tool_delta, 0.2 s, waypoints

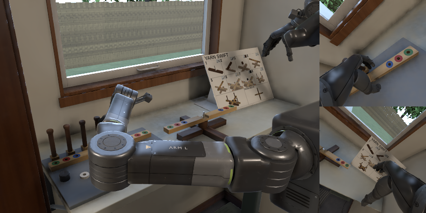R 479 223 1097, 0 100 0, -59 0 81, 96, tips 15 -12 123, 21 106 124, 4 106 125, -13 107 122, -28 104 102. L -162 479 866, 0 100 0, 60 0 -80, 58, tips 15 -10 124, 24 -83 125, 6 -83 126, -10 -40 66, -21 -40 59. Base. Camera 1406, 0 37 93, 100 1 0

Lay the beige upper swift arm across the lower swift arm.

R500500500t500500500 L500500518500500500499t500499500i500500500m500500500r500499499l500500499 B500500500
